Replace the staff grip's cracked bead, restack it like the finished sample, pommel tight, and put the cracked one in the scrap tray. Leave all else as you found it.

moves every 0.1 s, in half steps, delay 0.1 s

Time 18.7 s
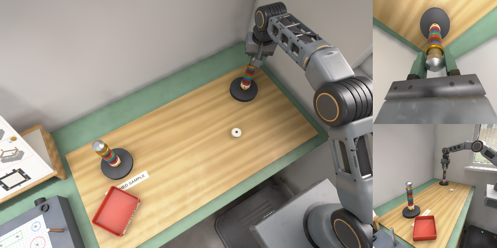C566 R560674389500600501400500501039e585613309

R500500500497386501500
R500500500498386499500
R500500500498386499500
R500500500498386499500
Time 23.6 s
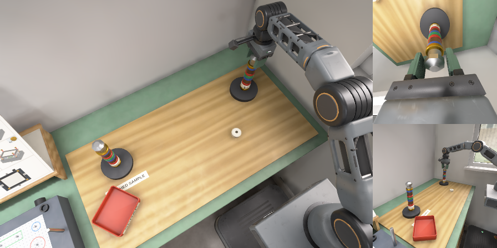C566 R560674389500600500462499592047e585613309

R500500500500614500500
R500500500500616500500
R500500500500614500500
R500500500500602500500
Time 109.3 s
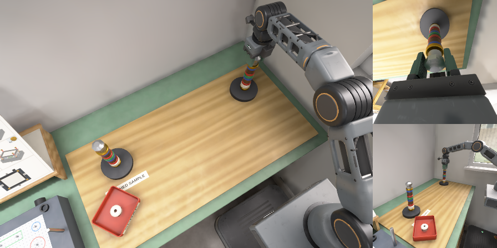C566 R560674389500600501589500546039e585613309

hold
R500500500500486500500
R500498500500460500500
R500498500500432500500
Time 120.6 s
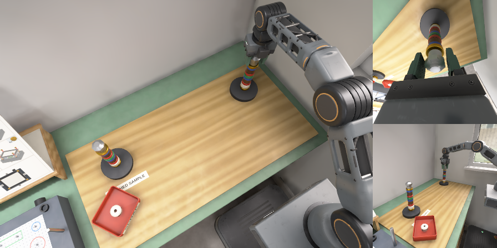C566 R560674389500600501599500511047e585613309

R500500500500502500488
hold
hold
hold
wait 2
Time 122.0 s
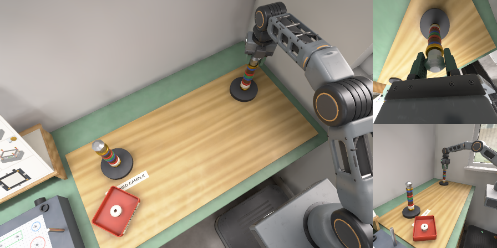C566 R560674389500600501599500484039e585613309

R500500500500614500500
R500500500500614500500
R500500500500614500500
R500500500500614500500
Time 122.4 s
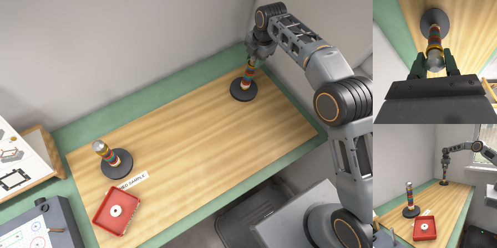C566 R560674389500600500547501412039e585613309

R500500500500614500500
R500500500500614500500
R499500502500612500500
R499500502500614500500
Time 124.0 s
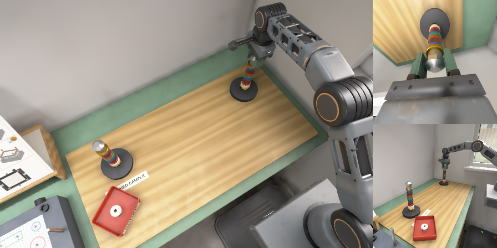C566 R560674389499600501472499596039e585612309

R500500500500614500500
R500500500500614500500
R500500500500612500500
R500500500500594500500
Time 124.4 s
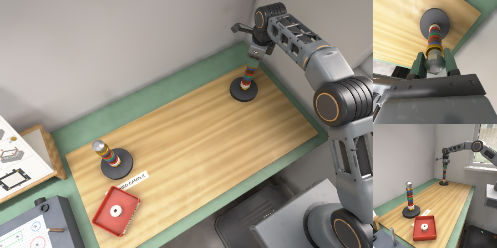C566 R560674389500600501553499585039e585613309

R500500500500570500500
R500500500500540500500
hold
hold
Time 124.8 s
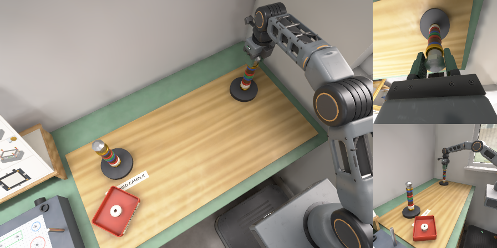C566 R560674389500600501588500547039e585613309

hold
R500500500500500500510
R500500500500500500508
hold
hold
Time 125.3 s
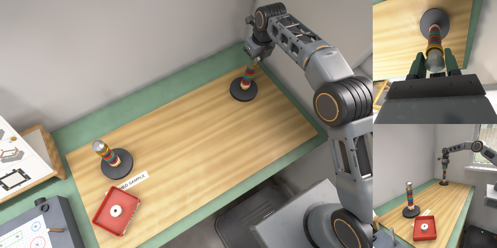C566 R560674389500600501589500546046e585613309

hold
hold
R500498500500486500500
R500498500500460500500
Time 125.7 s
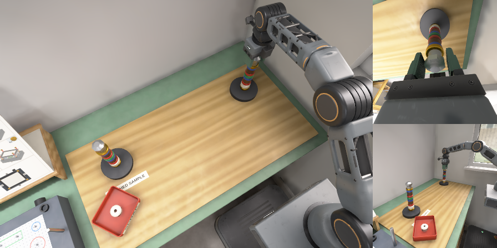C566 R560674389500600501588500547047e585613309

R500500500500432500500
R500500500500406500500
R500500500500392500500
R500500500500386500500
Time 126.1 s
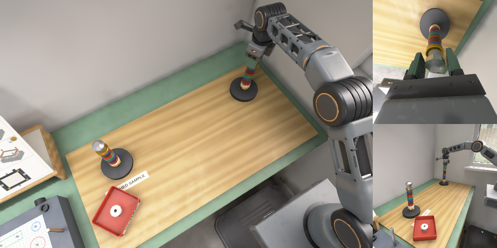C566 R560674389500600501550499586047e585613309

R500500500498386499500
R500500500498386499500
R500500500500386500500
R503500499499384502500
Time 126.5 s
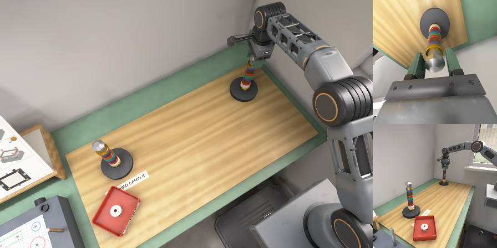C566 R560674389500600500480500598047e585613309

R502500501500386500500
R500500500500386500500
R498500499500386500500
R500500500500386500500
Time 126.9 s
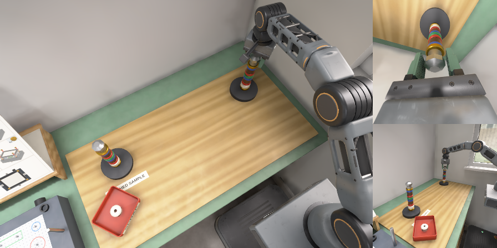C566 R560674389500600501414499551047e585613309

R500500500500386500500
R500500500498386499500
R500498500500386500500
R500500500500386500500
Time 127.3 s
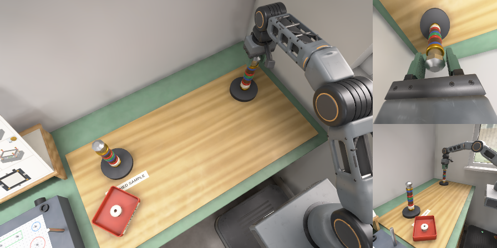C566 R560674389500600500408500460047e585613309

R500500500500386500500
R500500500500386500500
R500500500500388500500
R500500500500386500500
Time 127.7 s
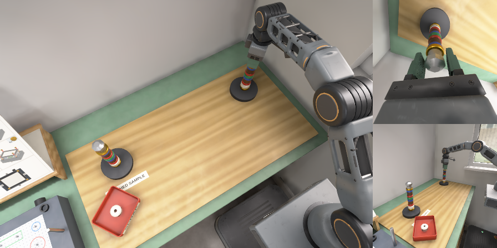C566 R560674389500600501459500409047e585613309

R500500500500386500500
R500500500500386500500
R500500500500386500500
R500500500500388500500
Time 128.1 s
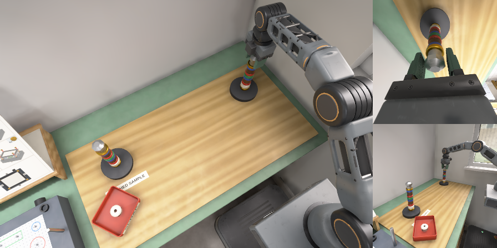C566 R560674389500600501549501413047e585613309

R500500500500386500500
R500500500500384500500
R500500500500396500500
R500500500500416500500
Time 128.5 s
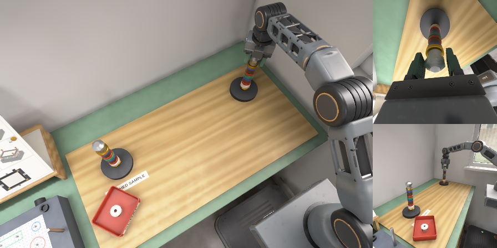C566 R560674389500600501597501478047e585613309

R500500500500444500500
R500500500500474500500
hold
hold
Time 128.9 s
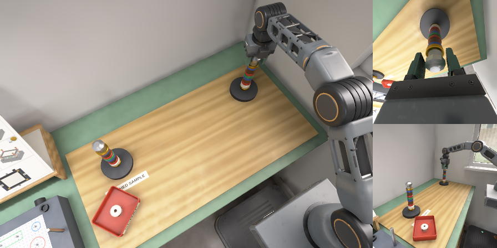C566 R560674389500600501599500512047e585613309

R500500500500502500485
hold
hold
hold
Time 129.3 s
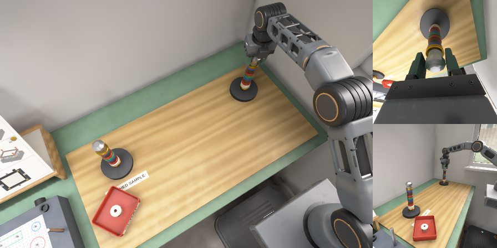C566 R560674389500600501599500511043e585613309

hold
hold
R500500500500514500500
R500500500500538500490
R500500500500568500500
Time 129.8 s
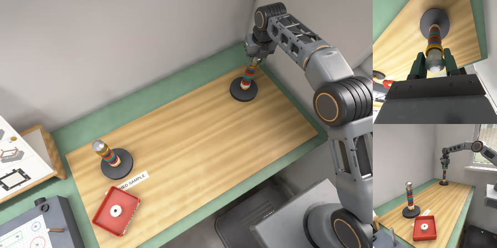C566 R560674389500600501600500510039e585613309

R500500500500594500500
R500500500500608500500
R500500500500614500500
R500500500500614500500
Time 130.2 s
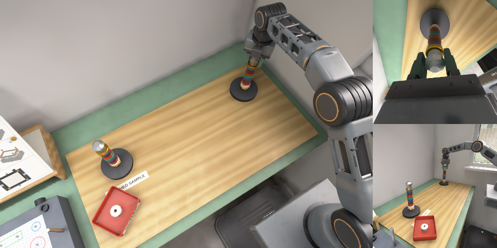C566 R560674389500600500585501447039e585613309

R500500500500616500500
R500500500500616500500
R500500500500614500500
R500500500500612500500
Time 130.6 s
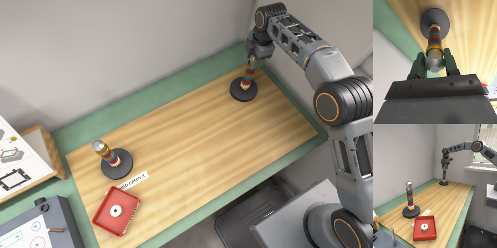C566 R560675389499600500517501401039e585613309

R500500500500614500500
R500500500500614500500
R499500502500614500500
R499500502500614500500
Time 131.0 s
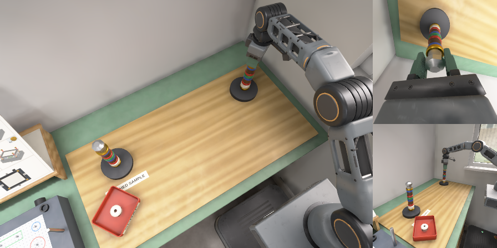C566 R560675389499600501439500421039e585613309

R499500502500612500500
R499502502500614500500
R499502502500614500500
R499504502500614500500
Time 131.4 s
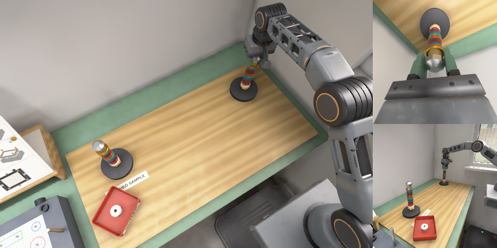C566 R560675389499600501402500482039e585613309

R499504502500614500500
R500506500500614500500
R500506500500614500500
R500506500500614500500
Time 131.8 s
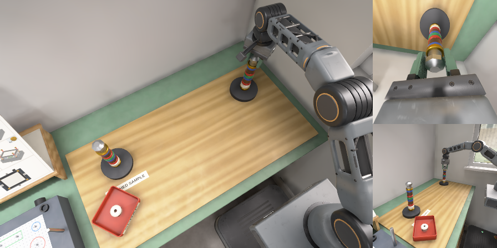C566 R560675389499600501428499569039e585613309

R500506500500614500500
R500506500500614500500
R500506500500612500500
R500506500500614500500
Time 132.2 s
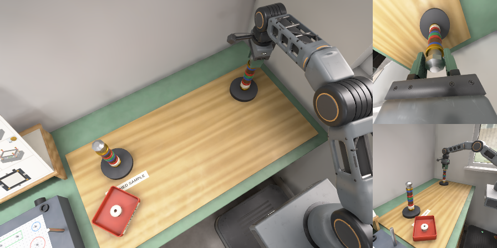C566 R560675389500600501503499600039e585613309

R500506500500614500500
R500506500500604500500
R500506500500584500500
R500500500500492500500
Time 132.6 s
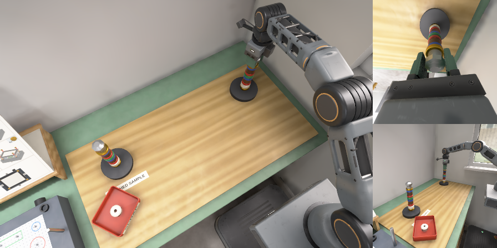C566 R560675389500600501568500573039e585613309

hold
hold
hold
hold
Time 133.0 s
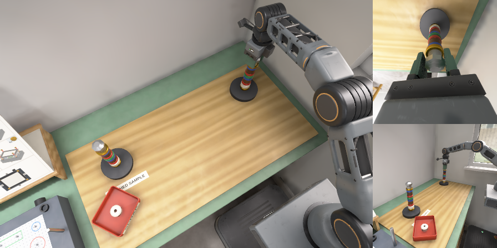C566 R560675389500600501572500569039e585613309

R500506500500502500500
R500512500500506500500
R500514500500516500500
R500514500500526500500
R500514500500530500500
R500514500500528500500
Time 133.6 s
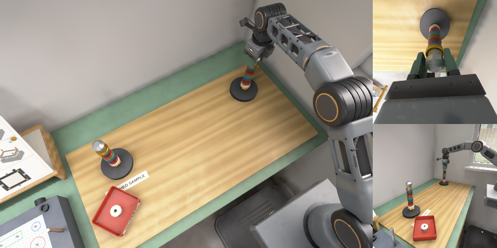C566 R560675389500600501578500563039e585613309

R500514500500518500500
R500514500500510500500
hold
hold
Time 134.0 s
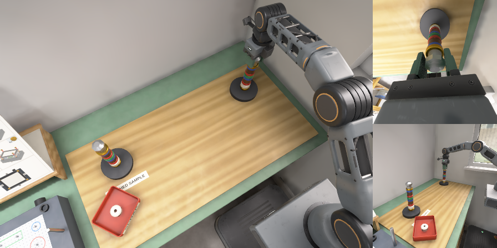C566 R560675389500600501584500554039e585613309

R500508500500502500526
R500502500500498500500
R500500500
hold
hold
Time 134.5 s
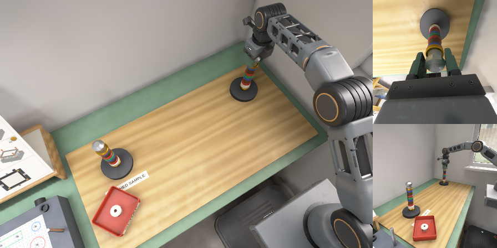C566 R560675389500600501584500554046e585613309

hold
hold
hold
R500490500500500500530
R500476500
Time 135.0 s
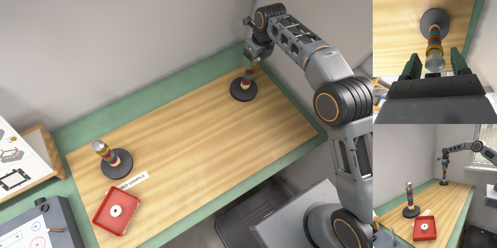C566 R560675389500600501584500554065e585613309

R500458500
R503448499
R509452493
R521464480
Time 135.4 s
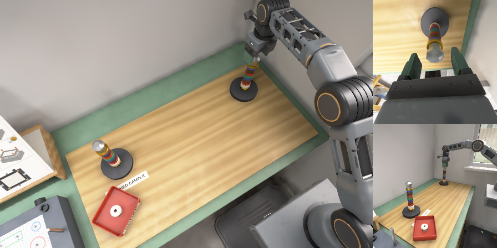C566 R560667389500600501584500554071e585611308

R539472461
R555474446
R560476439
R556482444
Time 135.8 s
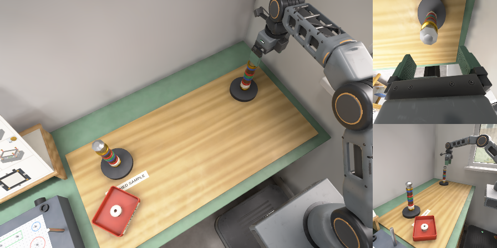C566 R567660382500600501584500554094e590601300

R539488461
R524494477
R511498489
hold
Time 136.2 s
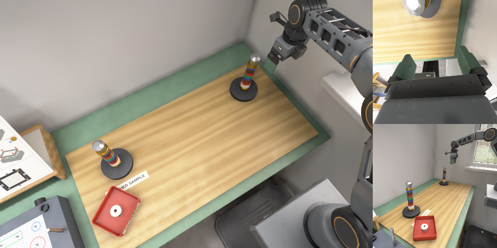C566 R576657373500600501584500555094e595592292

hold
hold
hold
hold
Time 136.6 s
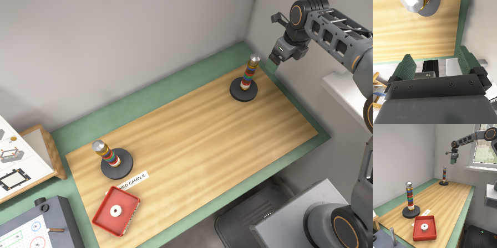C566 R577657373500600501584500554094e595592291

hold
hold
hold
hold
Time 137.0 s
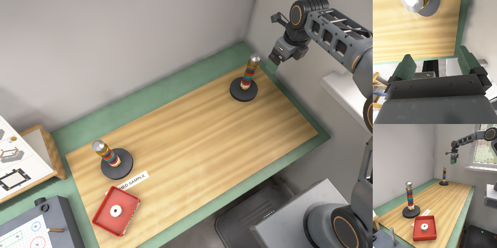C566 R577657373500600501584500554094e595592291

done
